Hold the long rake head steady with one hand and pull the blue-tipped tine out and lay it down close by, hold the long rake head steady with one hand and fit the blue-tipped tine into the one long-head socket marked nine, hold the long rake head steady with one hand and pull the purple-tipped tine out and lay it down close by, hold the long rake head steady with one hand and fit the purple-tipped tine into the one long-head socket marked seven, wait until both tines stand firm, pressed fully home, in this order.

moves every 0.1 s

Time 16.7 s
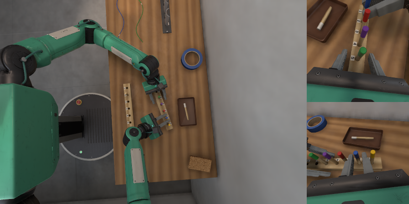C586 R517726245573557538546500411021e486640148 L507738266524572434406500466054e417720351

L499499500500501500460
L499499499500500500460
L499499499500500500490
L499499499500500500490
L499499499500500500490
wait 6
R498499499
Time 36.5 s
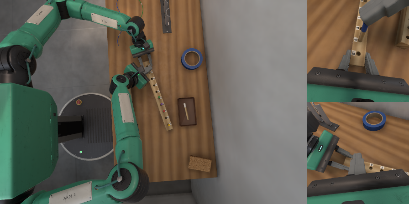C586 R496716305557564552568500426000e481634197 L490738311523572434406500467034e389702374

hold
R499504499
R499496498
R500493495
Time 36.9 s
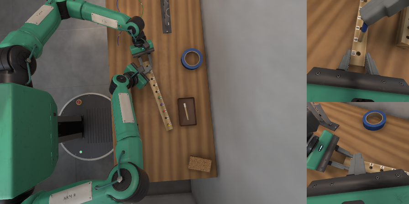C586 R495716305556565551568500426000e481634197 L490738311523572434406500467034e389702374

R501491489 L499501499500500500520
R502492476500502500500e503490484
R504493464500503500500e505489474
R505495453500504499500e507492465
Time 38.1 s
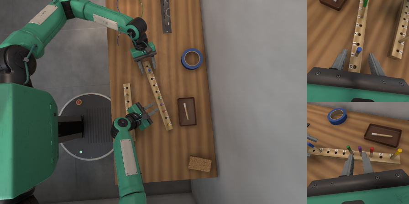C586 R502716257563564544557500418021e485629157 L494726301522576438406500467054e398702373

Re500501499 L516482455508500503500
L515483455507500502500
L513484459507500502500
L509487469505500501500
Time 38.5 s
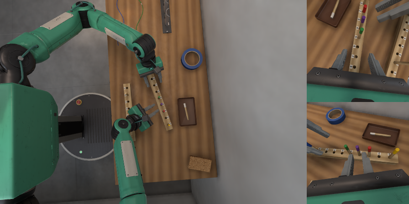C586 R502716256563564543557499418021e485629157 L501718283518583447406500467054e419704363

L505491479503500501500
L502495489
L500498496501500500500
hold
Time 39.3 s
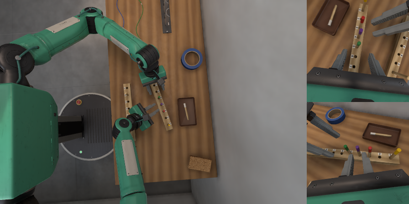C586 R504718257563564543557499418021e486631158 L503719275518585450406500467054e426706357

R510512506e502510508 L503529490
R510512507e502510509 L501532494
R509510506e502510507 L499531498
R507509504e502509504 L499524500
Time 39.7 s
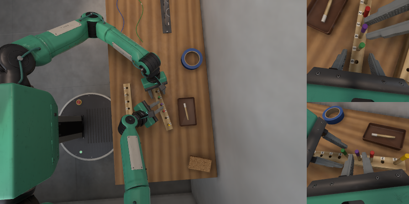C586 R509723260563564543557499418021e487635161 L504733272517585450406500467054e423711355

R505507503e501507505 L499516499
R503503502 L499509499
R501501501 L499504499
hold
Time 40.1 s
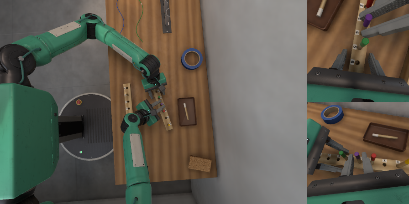C586 R510725262563564543557499418021e487636162 L504738272518585450406500467054e422713354

hold
R499499498501501500479 L499499499500500500460
L499499499500500500460
R500499499500500500500 L499499499500500500460
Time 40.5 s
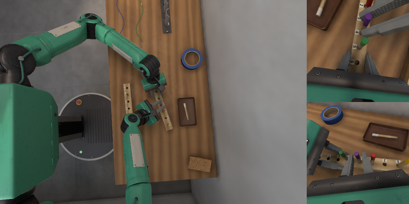C586 R510725262563564543556500417021e487637162 L504738272517585450406500467035e422713354

L499499499500500500490
R499499499 L499499499500500500490
L499499499500500500490
hold
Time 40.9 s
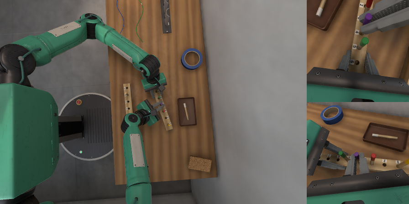C586 R511725262563564543557500418008e487637162 L504738272517585450406500467034e422713354

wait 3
L499501499
R499498499 L499504499
R499495499 L499507499
R499491499 L499510499
R499486499
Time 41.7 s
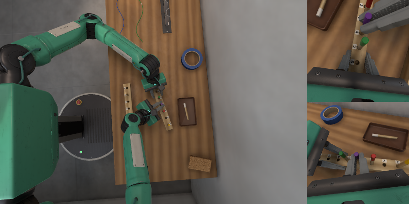C586 R511725262563565543557500418008e487637162 L504738272518584449406500467035e421713355

R499481499 L499510499501500500500
R498477499e497481498
R499477499
R500488499
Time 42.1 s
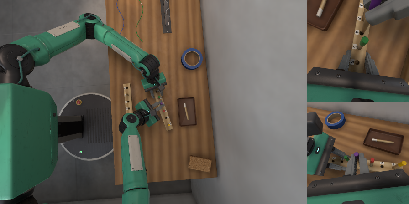C586 R510716261563564543557500418008e486630161 L504738272518584449406500467034e421713354

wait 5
R500500500
hold
hold
R500499500
hold
hold
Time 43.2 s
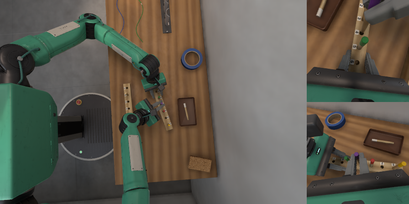C586 R510716262563564543557500418008e486630161 L504738272518584449406500467034e421713354

R500499497500501502500
R499498494500503504500
R498498490501505508500 L499509499
R497499486501508512500 L499508499
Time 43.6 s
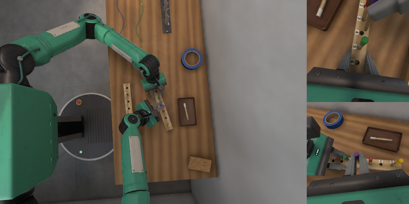C586 R510716260561568541553504415008e485628159 L504738272518584449406500467034e421713354

R497501483500510514500e497490490 L499506499
R496502482500510515500e496489491 L499505499
R495502481501510516500e496491488 L499504499
R495501481501511516500
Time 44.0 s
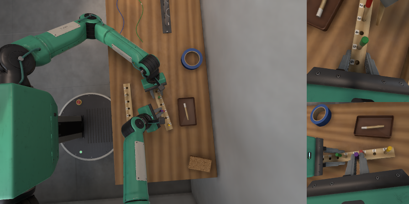C586 R509717252550580534537515408008e484624154 L504738272518584449406500467034e421713355

R495501482501511516500 L499503499
R495501482500510516500
R495501482500510515500
R495501481501510515500
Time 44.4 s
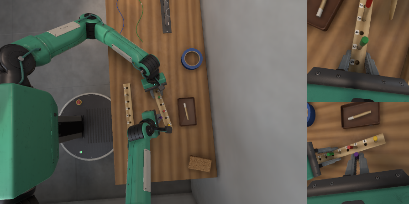C586 R507717245535590527518522404008e483623148 L504738272518584449406500467034e421713355

R494502481501510516500e498503484
R494501482501511516500
R494500483501511516500
R494501483501510516500
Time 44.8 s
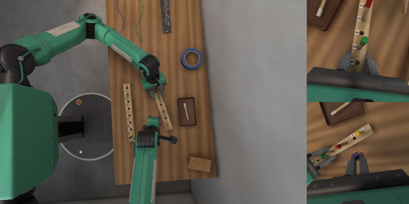C586 R504718237516595525496526404008e482625140 L504738272518584449406500467034e421713355

R495501482500510515500
R494501483500510515500
R494502485501511516500
R495505486501511516500
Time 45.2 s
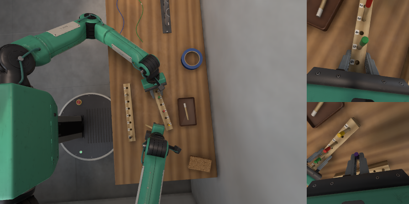C586 R502719230497597525475523406008e481630133 L504738272518584449406500467034e421713355

R495509488501510516500
R495512490501510515500
R495514491500510515500
R495513492501511516500
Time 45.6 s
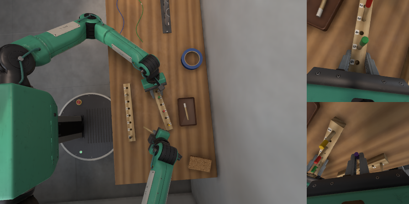C586 R500724225479594528456516412008e481638129 L504738272518584449406500467034e421713355

R495513492501511516500
R496513492501510515500
R496514493501509514500
R496516494501508512500
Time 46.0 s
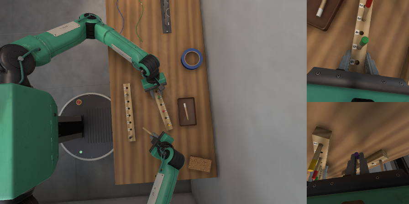C586 R499730222462586534440505420008e480647126 L504738272518584449406500467034e421713355

R497519496500506508500
R499520497500503504500
R499518499
R499515499
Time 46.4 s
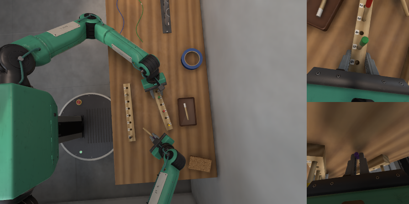C586 R498738221457583536436500424008e480654126 L504738272518584449406500467034e421713355

R499510499
R499505499500500500510
R500501500500500500506
hold
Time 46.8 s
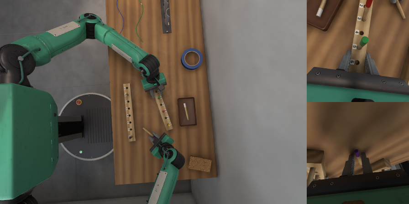C586 R498741221457583536436500424016e481656127 L504738272518584449406500467034e421713355

hold
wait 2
R500497500501500501500
R500493499502500502527
R500488498503500503500
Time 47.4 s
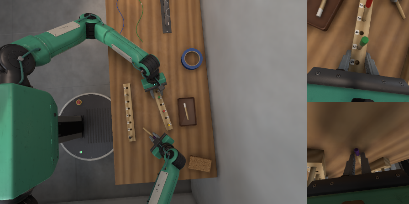C586 R498740221456582537436500424023e480656127 L504738272518584449406500467034e421713355

R501486498504500504500
R501487498504500504500
R501490499503500503500
R500494499
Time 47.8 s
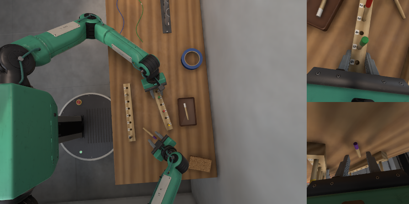C586 R499735220452577541436500424041e479657124 L504738272518584449406500467034e421713355

hold
hold
R500499500
R500500500 L499503499501500501520
R499503500
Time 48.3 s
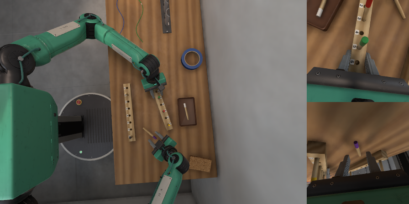C586 R499734220451577541436500424041e479657124 L504739272518584449406500467041e421713355

R498508501500499500500
R497511501
R496512501 L499498500
R498510500 L499494500
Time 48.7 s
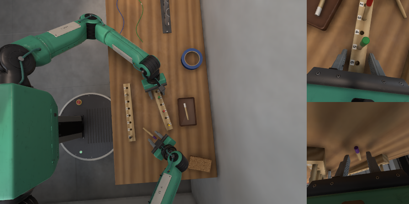C586 R498740221451577541436500423041e480660126 L504739272517585450406500467054e422713354

R499507500e502503505 L499487500
R499505500 L499477501499500499500
R499503500 L498468503498500499500
R499503499500500500500 L495463509495500498500e498492508
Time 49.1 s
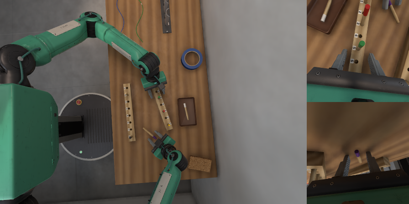C586 R498741221451577541436500423042e480660126 L504730273518584448406500467054e423710356

R499503499500500500460 L493462516492500497500e488493513
R499503500500500500460 L490469526489500497500
R499503500500500499468 L488478535488500496500
L486488539488500496500
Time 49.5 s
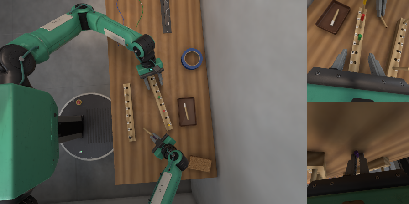C586 R499741221451577541436500423008e480660127 L500717284522574437406500467054e413706365

R498503499500500500500 L485494539489500496500
L489498531492500497500
L493499520495501498500
L496499508
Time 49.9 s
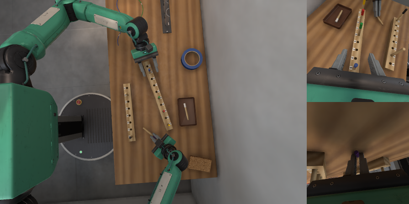C586 R499741221450577541436500423008e480660127 L495716298526564428406501467054e398703372

hold
hold
hold
R498498499500498497500 L499504500
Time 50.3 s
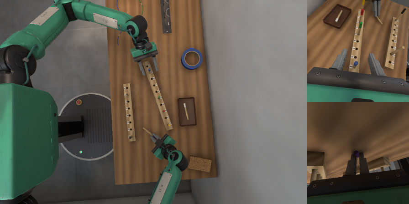C586 R499741221451577541436500423008e480660127 L495716298525564428405500467054e398703372

R498491499500496494500 L499508500
R500481501500494490500 L499514500
R501474503500492487500 L499519500
R501473507499491485500 L499523500
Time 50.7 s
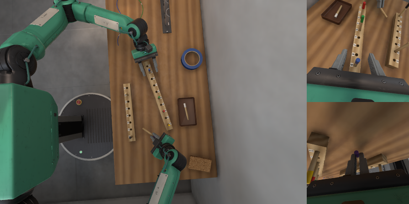C586 R499733222460584536446510417008e480653126 L495723298525564428405500467054e396705371

R501475511499490484500 L499524499e496513492
R501477514500490484500 L499524499
R501478516500490484500 L499524499
R501479517500490484500 L499520499
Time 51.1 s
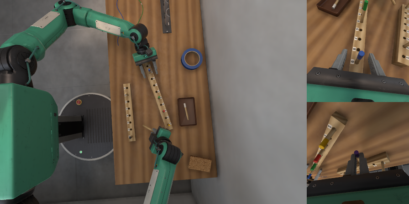C586 R500723229476592530463520409008e481642129 L495734298525564428405500467054e394709369

R501481517500490484500 L499516499
R501484519500490484500 L499510500
R501488521500490483500 L499505500
R500493524500490483500
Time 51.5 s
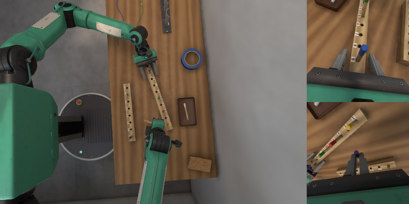C586 R501717238496596528483527405008e482633136 L495738298525564428405500467054e393711368

R500496526500490484500e504483528 L499500499500500500460
R499498527500490484500 L499499499500500500460
R499497527500490483500 L499499499500500500460
R499497527500490483500 L499499499500499500490
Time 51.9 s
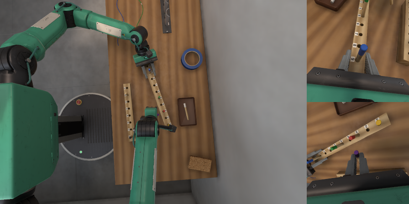C586 R501716251515595528505528404008e484625149 L495738298525564428406500467035e393711368

R499497527500490484500 L499499499500499500490
R499498527500490484500 L499500499500500500490
R500497527500490484500
R500496528500490484500e499494531
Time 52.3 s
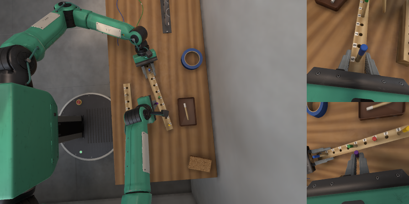C586 R501715263532589531526524406008e484622162 L495738298526564428406500467035e393711368

R499496528500490483500e498495532
R499496528500490483500e498499530
R499496528500490484500e499504527
R499496528500490484500e498503528
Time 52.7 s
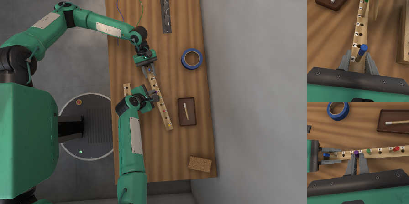C586 R501714276548579537545514412008e483621175 L495738298526564428406500467035e393711368

R498496527501490484500e498505527
R498499523501491484500e499509522
R499502518500491485500e499510519
R499504511500493489500
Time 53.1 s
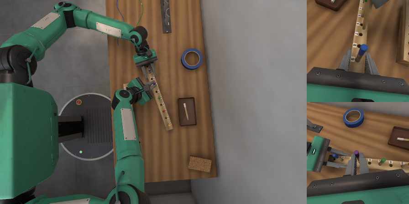C586 R501714286559567545559502419008e482623185 L495738298526564428406500467035e393711368

R499503505500496493500
R499502501
R499500499500499499500
hold
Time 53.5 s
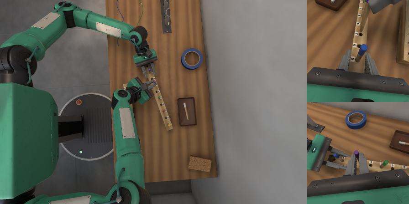C586 R500715287561564546561500421008e482625187 L495738298526564428406500467035e393711368

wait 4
R499499498
hold
hold
hold
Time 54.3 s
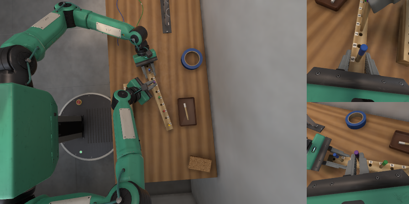C586 R500715286561564546561500421008e482625186 L495738298526564428406500467035e393711368

R499502499
R499505499
R498506499
R498506500500500501500
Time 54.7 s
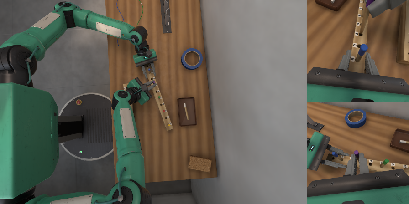C586 R500718286561565546561500421008e483627187 L495738298526564428406500467035e393711368

R499506500
R500506499e500504504
R499505498
R499503499
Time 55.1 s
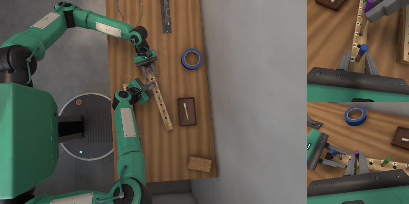C586 R500720286560565546561500421008e483629187 L495738298526564428406500467035e393711368

hold
R499500499
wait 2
R499504499
R499508499
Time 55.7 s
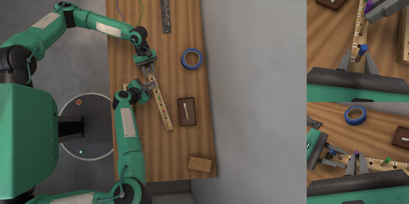C586 R500721286560565546561500421008e483630187 L495738298526564428406500467035e393711368

R499509499
R499508499500500500510
hold
R500503500
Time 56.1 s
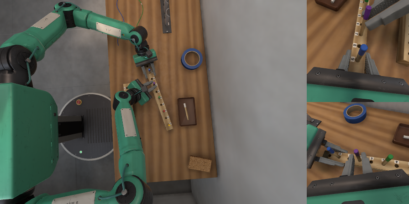C586 R500724286560565547561500421018e484633188 L495738298526564428406500467035e393711368

hold
R499497499
R499491499
R500484499e498487498
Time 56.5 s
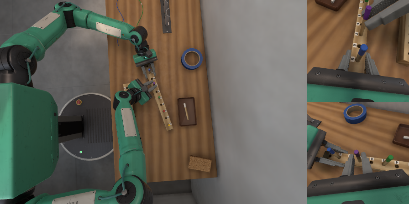C586 R500723286560565546561500421018e484632188 L495738298526564428406500467035e393711368

R500478499e496481499
R499476499e496481497
R500480500e497486497
R502487501e498491499
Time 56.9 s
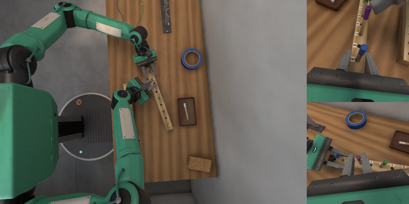C586 R500714287560565547561500421018e482624186 L495738298526564428406500467035e393711368

R503493502
R503496502
R502498501
hold
